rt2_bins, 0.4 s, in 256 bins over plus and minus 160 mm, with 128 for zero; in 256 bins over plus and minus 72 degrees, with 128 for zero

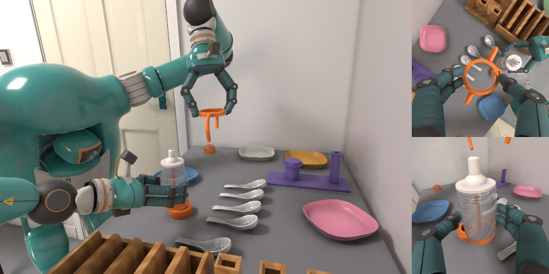R 446 105 113, 5 96 -26, 100 -5 0, 55, tips 0 -39 145, 12 33 146, -12 33 146. L 467 221 271, 27 -16 -95, -51 -86 0, 59, tips 0 40 145, 12 -36 146, -12 -36 147. Base. Camera 856 -184 368, -69 67 -28, 71 70 -5

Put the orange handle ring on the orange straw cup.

0 128 128 128 128 128 128 174 128 128 128 128 128 128 128 128 128 116 78 128 128 129 99 166 128 128 128 128 128 128 128 128 128 128 128 128
